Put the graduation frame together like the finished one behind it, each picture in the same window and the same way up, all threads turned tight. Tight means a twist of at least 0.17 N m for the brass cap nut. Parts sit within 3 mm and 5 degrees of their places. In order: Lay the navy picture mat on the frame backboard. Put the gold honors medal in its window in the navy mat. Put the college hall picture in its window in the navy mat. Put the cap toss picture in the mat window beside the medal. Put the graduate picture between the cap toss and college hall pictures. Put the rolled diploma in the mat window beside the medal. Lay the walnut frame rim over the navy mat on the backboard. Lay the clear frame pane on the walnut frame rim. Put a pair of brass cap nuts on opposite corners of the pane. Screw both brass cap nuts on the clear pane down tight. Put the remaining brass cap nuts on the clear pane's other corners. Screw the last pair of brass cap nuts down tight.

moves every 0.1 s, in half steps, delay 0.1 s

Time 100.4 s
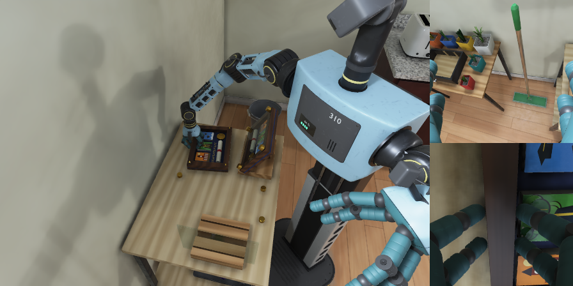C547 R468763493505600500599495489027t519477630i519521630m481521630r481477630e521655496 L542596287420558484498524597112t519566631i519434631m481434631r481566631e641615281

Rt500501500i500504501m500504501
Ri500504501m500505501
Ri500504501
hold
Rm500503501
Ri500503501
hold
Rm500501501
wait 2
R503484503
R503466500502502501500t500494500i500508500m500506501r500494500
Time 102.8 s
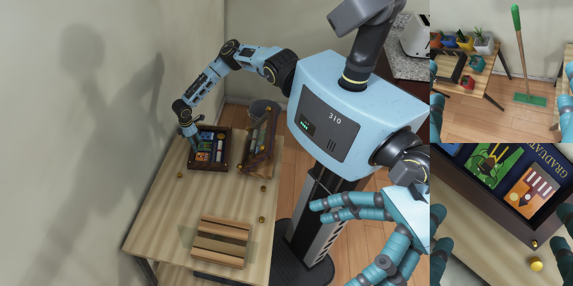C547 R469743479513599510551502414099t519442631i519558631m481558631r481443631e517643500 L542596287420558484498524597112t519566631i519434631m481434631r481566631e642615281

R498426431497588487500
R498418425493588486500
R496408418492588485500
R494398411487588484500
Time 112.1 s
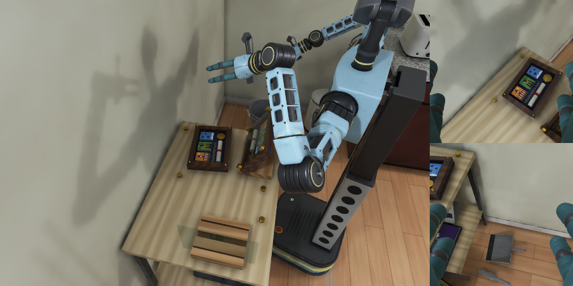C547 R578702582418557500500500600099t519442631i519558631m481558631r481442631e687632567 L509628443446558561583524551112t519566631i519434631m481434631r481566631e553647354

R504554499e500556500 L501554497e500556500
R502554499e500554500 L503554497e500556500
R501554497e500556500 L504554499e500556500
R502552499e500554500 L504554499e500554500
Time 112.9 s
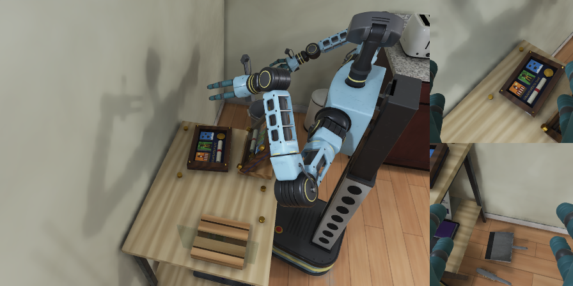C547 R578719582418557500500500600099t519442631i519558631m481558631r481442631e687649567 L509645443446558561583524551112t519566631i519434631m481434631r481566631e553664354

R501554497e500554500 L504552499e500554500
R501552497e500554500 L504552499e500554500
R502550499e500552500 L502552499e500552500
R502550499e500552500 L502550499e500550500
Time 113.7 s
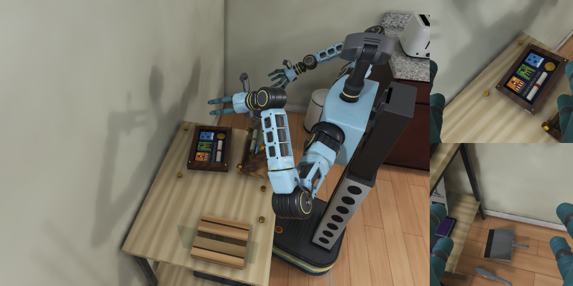C547 R578734582418557500500500600099t519442631i519558631m481558631r481442631e687663567 L509659443446558561583524551112t519566631i519434631m481434631r481566631e553677354

L504504499
hold
R501500497
hold
hold
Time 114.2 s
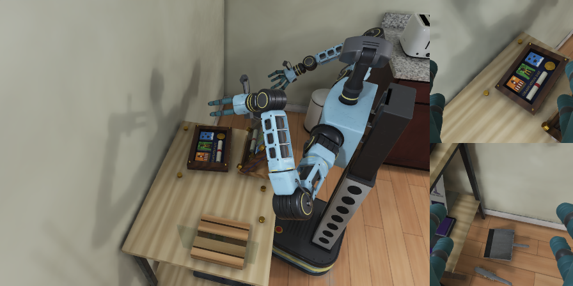C547 R578735582418557500500500600099t519442631i519558631m481558631r481442631e687665566 L509660443446558561583524551112t519566631i519434631m481434631r481566631e554679354

hold
E502500
R502500499 E512499
E531497
E555495
E581492
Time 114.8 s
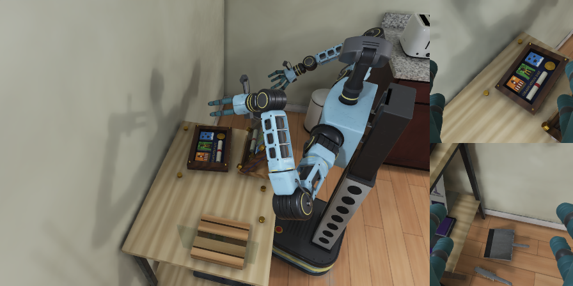C547 R578735582418557500500500600099t519442631i519558631m481558631r481442631e687665566 L509660443446558561583524551112t519566631i519434631m481434631r481566631e554679354

E605490
E628487
E647486
E663484
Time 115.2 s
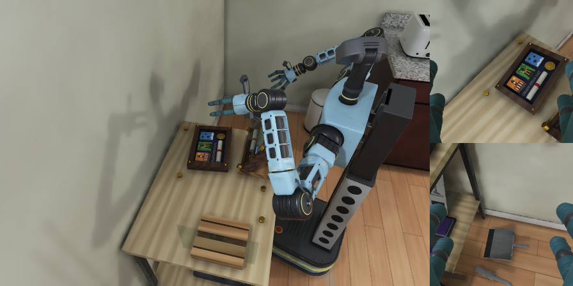C547 R578735582418557500500500600099t519442631i519558631m481558631r481442631e687665566 L509660443446558561583524551112t519566631i519434631m481434631r481566631e554679354

E676483
E684482
E687482
E686482
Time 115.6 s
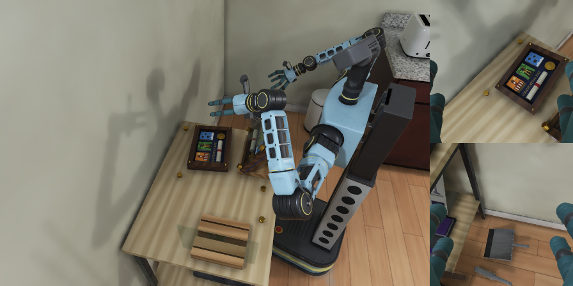C547 R578735582418557500500500600099t519442631i519558631m481558631r481442631e687665566 L509660443446558561583524551112t519566631i519434631m481434631r481566631e554679354

E681482
E672483
E659484
E642486
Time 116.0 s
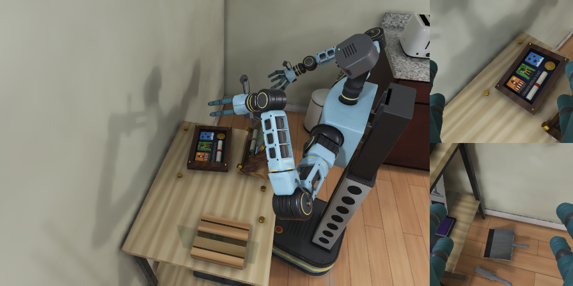C547 R578735582418557500500500600099t519442631i519558631m481558631r481442631e687665566 L509660443446558561583524551112t519566631i519434631m481434631r481566631e554679354

E622488
E598490
E573493
E545496
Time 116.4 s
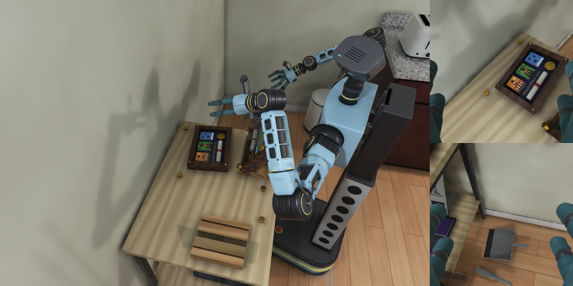C547 R578735582418557500500500600099t519442631i519558631m481558631r481442631e687665566 L509660443446558561583524551112t519566631i519434631m481434631r481566631e554679354

hold
hold
hold
hold
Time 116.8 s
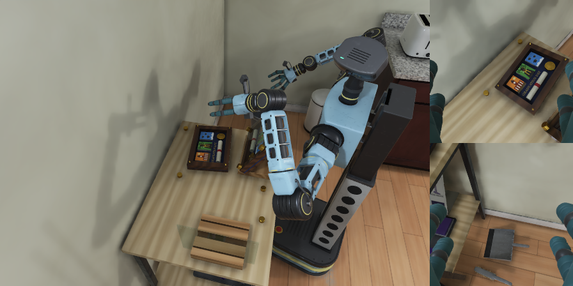C547 R578735582418557500500500600099t519442631i519558631m481558631r481442631e687665566 L509660443446558561583524551112t519566631i519434631m481434631r481566631e554679354

hold
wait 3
Re508516499
Re514526499
Re520536498
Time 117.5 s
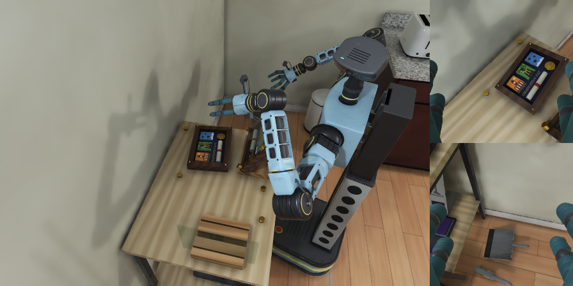C547 R578735582418557500500500600099t519442631i519558631m481558631r481442631e688666566 L509661443446558561583524551112t519566631i519434631m481434631r481566631e554679354

Re520540498
Re523546498
Re524550497
Re518554497
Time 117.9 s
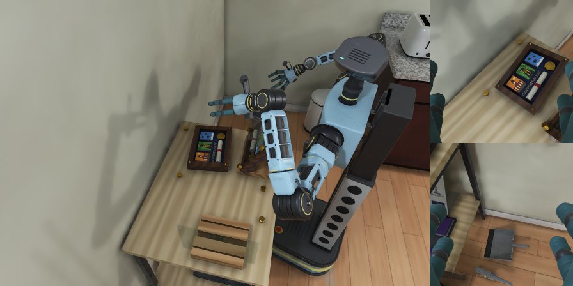C547 R578735582418557500500500600099t519442631i519558631m481558631r481442631e691673566 L509660443446558561583524551112t519566631i519434631m481434631r481566631e554679354

Re520554496
Re518556494
Re515558494
Re514558493
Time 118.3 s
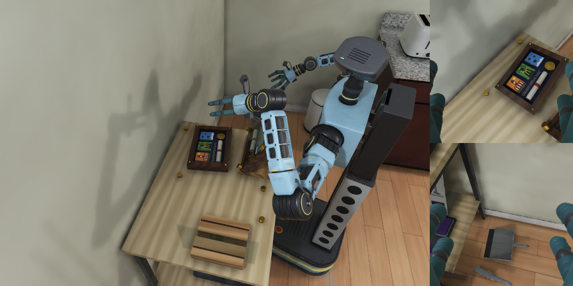C547 R578735582418557500500500600099t519442631i519558631m481558631r481442631e694682565 L509660443446558561583524551112t519566631i519434631m481434631r481566631e554679354

hold
hold
hold
hold
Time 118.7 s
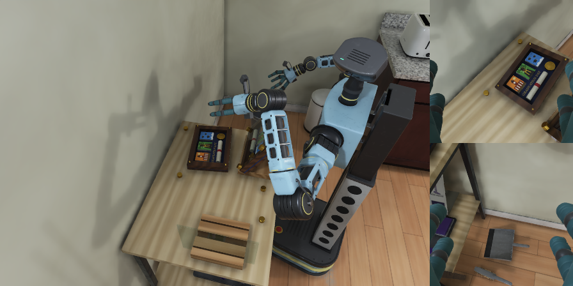C547 R578735582418557500500500600099t519442631i519558631m481558631r481442631e695687565 L509660443446558561583524551112t519566631i519434631m481434631r481566631e554679354

L501500498
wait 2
R488494487500498500500 L507510485t500490500i500510500m500510500r500490500
R471490473500494500500 L513524466501502498500t500488500i500512500m500512500r500488500
R443484446500488500500 L522544440t500489500i500511500m500511500r500489500
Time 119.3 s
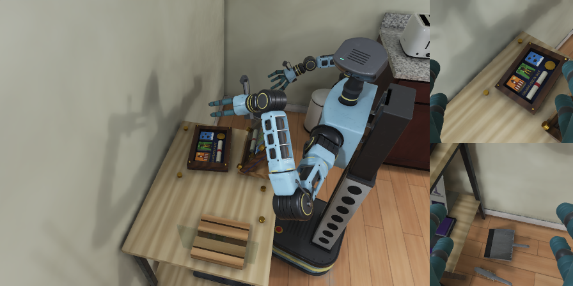C547 R576734580418557499499500600099t519442631i519558631m481558631r481442631e694687566 L510662441446558561583523551100t519558631i519441632m481441632r481559632e553683354

R419478426500482500500 L531564417503504497500t500489500i500511500m500511500r500489500e461676546
R400474407500478500500 L540580397505502497500t500489500i500511500m500511500r500489500e485690558
R388470397502476501500 L549590384507500495500t500489500i500511500m500511500r500489500e524682549
R383468390502476501500 L554596375508496496500t500489500i500511500m500511500r500489500e568664534
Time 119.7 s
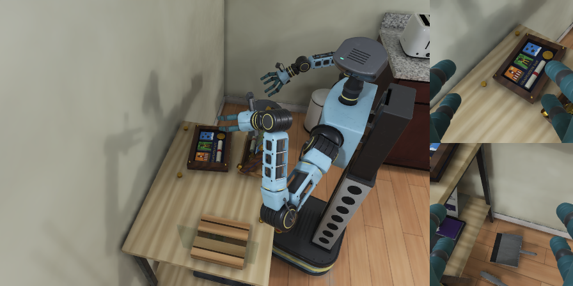C547 R562731568419558490488500599099t519442631i519558631m481558631r481442631e683687574 L515672428448556564584521550074t519544631i519454631m481454631r481546631e549711362

R382466389502476501500e363510554 L561598373508494496500t500489500i500511500m500511500r500489500e607644520
R380466388499476502500e352504545 L565600371510490498500t500489500i500511500m500511500r500489500e637628514
R380466388499474502500e347496532 L566600373513488498500t500488500i500511500m500511500r500489500e665612516
R379466389499474502500 L568598374514484499500t500488500i500512500m500512500r500488500e685598526
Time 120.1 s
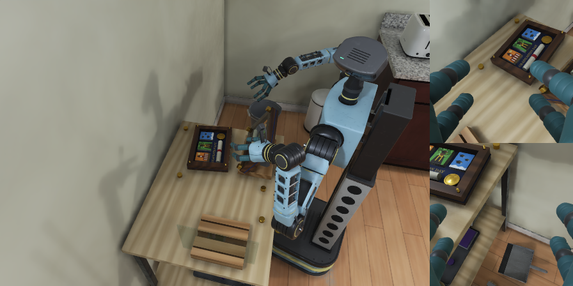C547 R543726551421558480475500597099t519442631i519558631m481558631r481442631e661689582 L524687408446552566582517554047t519530632i519467632m481467632r481533632e567733366

R379468389502474501500 L569596375516482500500t500494500i500511500m500511500r500489500e702576540
R379466389502474501500 L574596376517478501500t500496499i500506499m500506499r500494499e712554554
R380466388502476501500 L574596376519476503500t500496499i500505499m500505499r500495499e714530569
R382466389499476502500 L571596376520472507500t500490497i500512496m500512496r500488496e706506578
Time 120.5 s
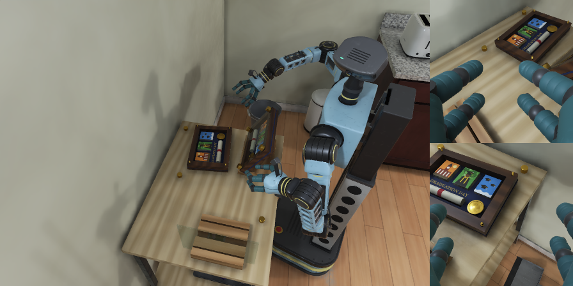C547 R524721533425558469462500593099t519442631i519558631m481558631r481442631e636687582 L534702390439544566576512563029t519522631i519476631m481476631r481524631e598744374

R383468390499476502500 L568598377523468509500t500497500i500505499m500505499r500495499e684488586
R394470402499478502500 L564600376524464512500t500503501i500499501m500499501r500501501e635490591
R408474417500482503500 L558604376524460515500
R434480439500486503500 L548608378526458519500
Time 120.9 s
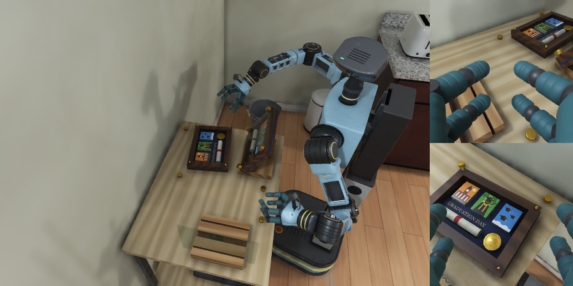C547 R507717517429558460451501587099t519442631i519558631m481558631r481442631e615686574 L543716370426532559564507577025t519521631i519480631m481480631r481520631e621744387

R457486461 L534612382527454520500
R478492479 L515618387526452525500e470534564
L494618393525450526500e448538553
L476606411522454527500e438536542
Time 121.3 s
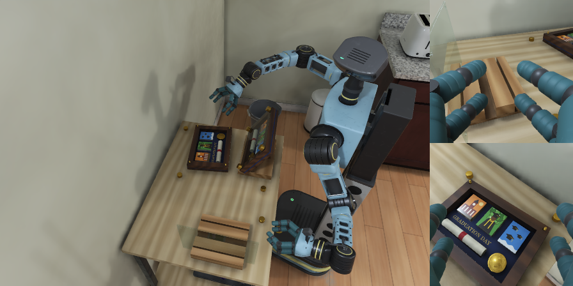C547 R502715512430557457448500585099t519442631i519558631m481558631r481442631e609686570 L546731354412516545546502589027t519522631i519479631m481479631r481521631e621747396

L464590431517462523500
L466564453513472516500
L473540470508482509500
L485520484503490505500
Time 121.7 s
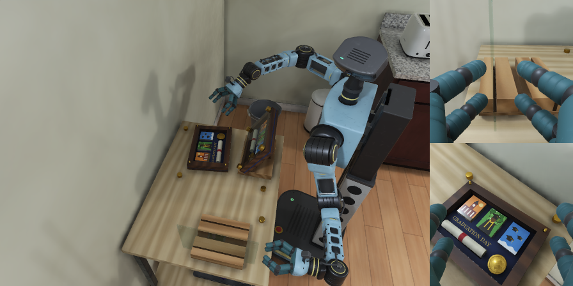C547 R501716512430557457448500585099t519442631i519558631m481558631r481442631e608686570 L541745342404500527527497596027t519522631i519478631m481478631r481521631e611752402

hold
hold
L500500500500498500500
hold
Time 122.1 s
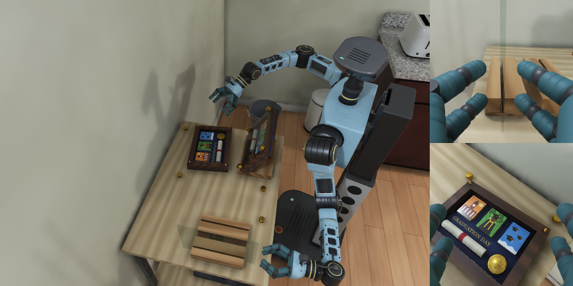C547 R501715512430557457448500585099t519442631i519558631m481558631r481442631e608686570 L540746341403499525525497597027t519522631i519478631m481478631r481521631e610752402

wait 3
L503498500
L504496501
hold
hold
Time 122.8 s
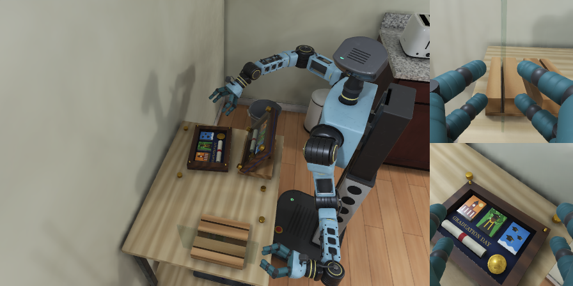C547 R501715512430557457448500585099t519442631i519558631m481558631r481442631e608686570 L540746341403499524524497597027t519522631i519478631m481478631r481521631e610752402

L503498500
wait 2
L485500506500498500500t500495500i500505500m500505500r500495500
L468500513
L452500517500496500500t500495500i500505500m500505500r500495500
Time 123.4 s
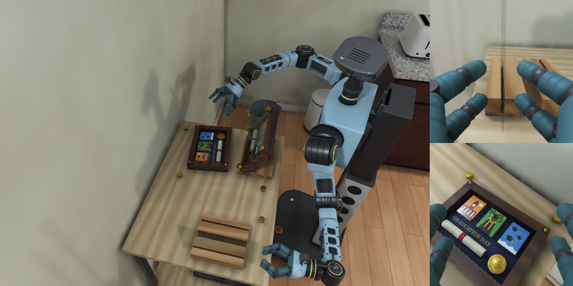C547 R501715512430557457448500585099t519442631i519558631m481558631r481442631e608686570 L539746342403499524524497597022t519519631i519480631m481480631r481519631e610753403

L443498517t500496499i500507498m500507498r500493498
L438498518t500487495i500519492m500519492r500481492
R503498500500498500500 L436498517t500495499i500507498m500507498r500493498
L436498517t500503502i500495502m500496502r500505502
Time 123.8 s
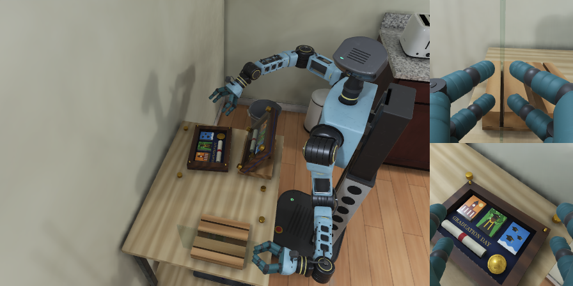C547 R501716512430557457448500585099t519442631i519558631m481558631r481442631e608686570 L531746344403499522522497597006t519512630i519489629m481489629r481511629e607754404

L437498515t500506503i500491504m500491504r500508504
L448498511e471506504
L464498509t500501500i500497501m500497501r500502501
L479498506i500500499
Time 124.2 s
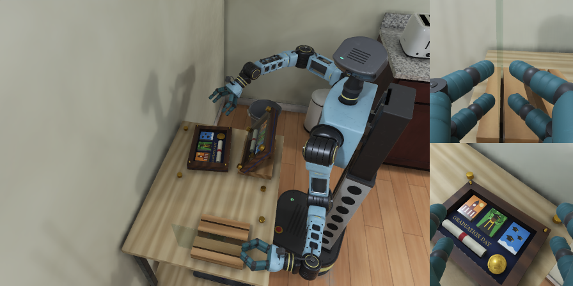C547 R501715512430557457447500585099t519442631i519558631m481558631r481442631e608686570 L521746346403499522522497597014t519515632i519484632m481484632r481516632e602755405

Li500501499
hold
Lt500495500i500504500m500506499r500494499
Lm500506500
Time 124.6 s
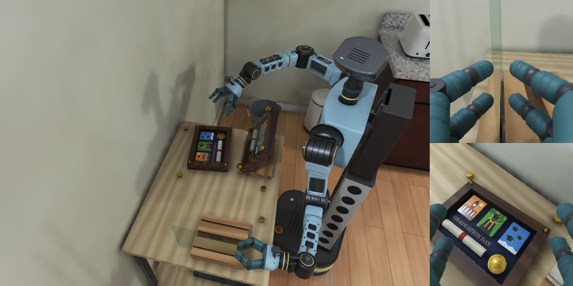C547 R501715512430557457447500585099t519442631i519558631m481558631r481442631e608686570 L519746347403500522522497597013t519515631i519485631m481484631r481515632e601755405

Lt500495500i500504501m500506500r500494500
Lt500495500i500504500m500505500r500495500
Lt500495500i500505500m500506500r500495500
Lt500495500i500505500m500501500r500499500
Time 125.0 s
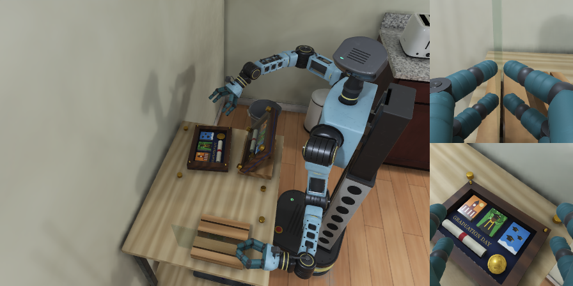C547 R501715512430557457447500585099t519442631i519558631m481558631r481442631e608686570 L519746347403500522522497597002t519508631i519490631m481491632r481509631e601755405

Lt500494497i500510495m500511495r500489495
Lt500482489i500528482m500529481r500472482
Lt500473479i500540466m500541465r500460466
Lt500471478i500542463m500542461r500458462
Lm500542462r500459463
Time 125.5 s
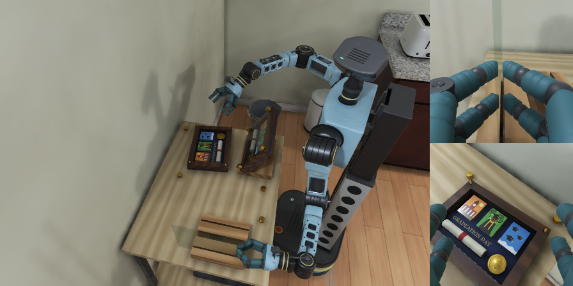C547 R501715512430557457447500585099t519442631i519558631m481558631r481442631e608686570 L518746347403500522522497597000t519505630i519492630m481493631r481506630e601755405

Lt500472480i500541464
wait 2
L503482500
L503464500
L503442500
L500428506502502501500
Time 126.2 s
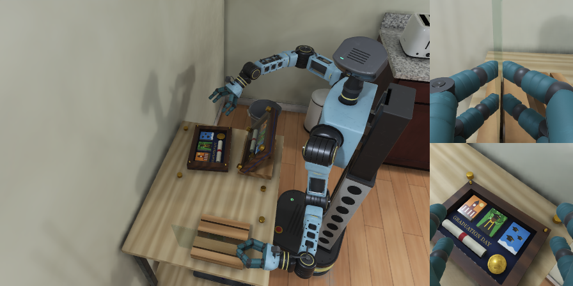C547 R501715512430557457447500585099t519442631i519558631m481558631r481442631e608686570 L518744347402500522522497597000t519505630i519492630m481493631r481506630e602755404

L495426525504510501500
L484432550512520502500
L474440583518532500500
L466448608525544498500e482502493
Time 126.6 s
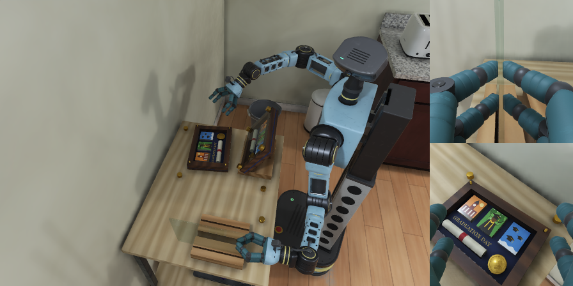C547 R501715512430557457447500585099t519442631i519558631m481558631r481442631e608686570 L517734350403500526526495597000t519505630i519492630m481493631r481506630e602754402

L462452622531550492500e478502489
L461456627534554487500
L464460626534554482500
L465462625533554476500
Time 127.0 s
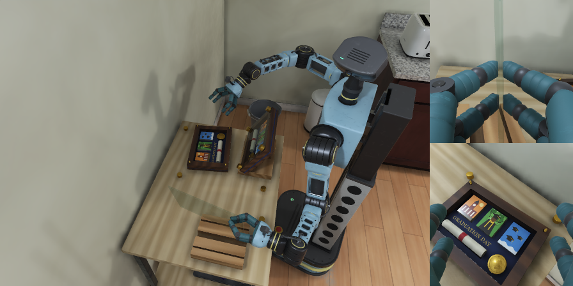C547 R501715512430557457447500585099t519442631i519558631m481558631r481442631e608686570 L511726370414499551550477584000t519505630i519492630m481493631r481506630e599755399

L466466623532552472500
L466468623529550469500
L467472622527550465500
L467476622524548463500
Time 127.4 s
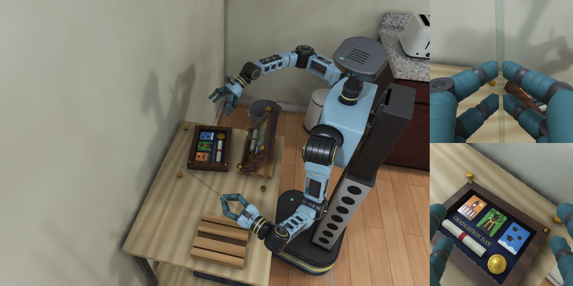C547 R501715512430557457447500585099t519442631i519558631m481558631r481442631e608686570 L505721389431501572565456562000t519505630i519492630m481493631r481506630e594754395

L469480620522548458500e443494475
L470484622521546457500
L470486622519544453500
L469490623516542453500
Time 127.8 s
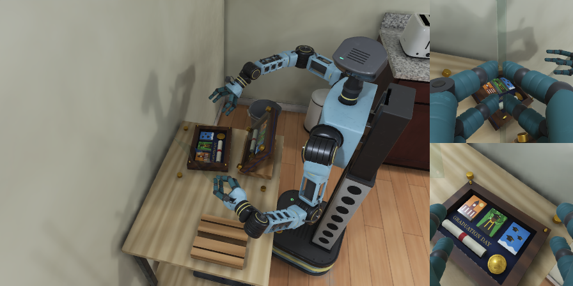C547 R501715512430557457447500585099t519442631i519558631m481558631r481442631e608686570 L500719408452504587565435539000t519505630i519492630m481493630r481506630e585753391

L469496626513542451500
L471500627511540449500
L471508630510538448500
L471514633508536447500e421484519
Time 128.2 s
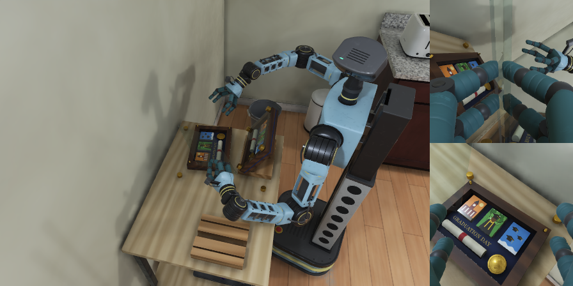C547 R501715512430557457447500585099t519442631i519558631m481558631r481442631e608686570 L496718426472508596554419523000t519506630i519493630m481494630r481506630e577751389

L472524639505536444500e422484533
L472534644504534443500
L472548647503530444500
L473558643501526449500
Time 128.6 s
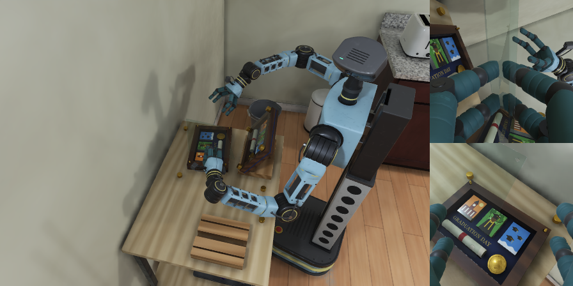C547 R501715512430557457447500585099t519442631i519558631m481558631r481442631e608686570 L491723450496509599528405510000t519506630i519493630m481494630r481507631e562748394

L479562627502520457500
L486558606501514464500
L491546576501508474500
L494530550i500540465m500540464r500458462
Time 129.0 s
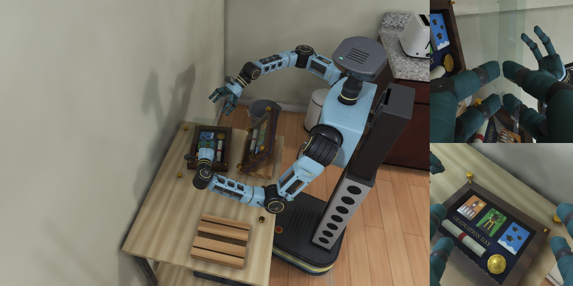C547 R501716512430557457447500585099t519442631i519558631m481558631r481442631e609686570 L488732469510508599506400508000t519506630i519493630m481494630r481507631e556746402

L498516527
hold
L502500504501500498500
hold
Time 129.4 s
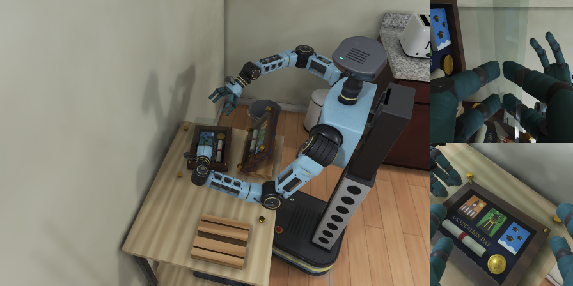C547 R501715512430557457447500585099t519442631i519558631m481558631r481442631e609686570 L487735473511508599501400508000t519506630i519493630m481494630r481507631e555746404

hold
L503498500503498500500
hold
hold
L503498500503500500500
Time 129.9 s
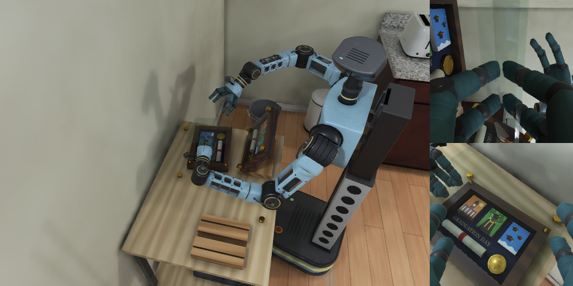C547 R501715512430557457447500585099t519442631i519558631m481558631r481442631e609686570 L487735474511508599501400508000t519506630i519493630m481494630r481507631e555746404

hold
hold
L503504490500500500500
L501510480499500502500
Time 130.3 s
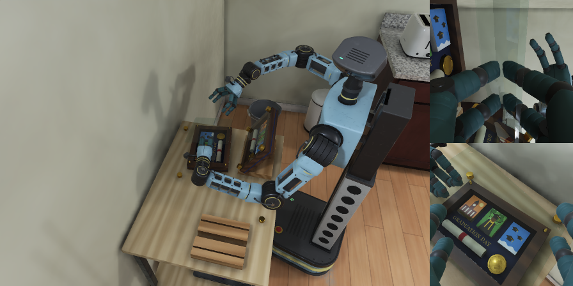C547 R501715512430557457447500585099t519442631i519558631m481558631r481442631e609686570 L487735474511507599501400507000t519506630i519493630m481494630r481507631e555746404

L502516476i500539466m500540465r500458461
L501518477499500502500e500500497
L503518484e502500501
L504518493e499500504
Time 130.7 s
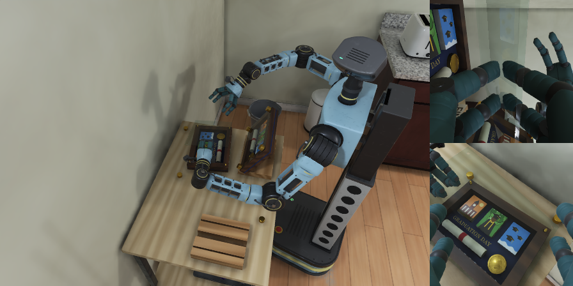C547 R501715512430557457447500585099t519442631i519558631m481558631r481442631e609686570 L487738470511509599501400509000t519506630i519493630m481494630r481507631e556746403

L503516497500500500500e500500503
L503516500497500500500e497500500
L503518497492500501500e495498496
L502520494485500503500e495496490
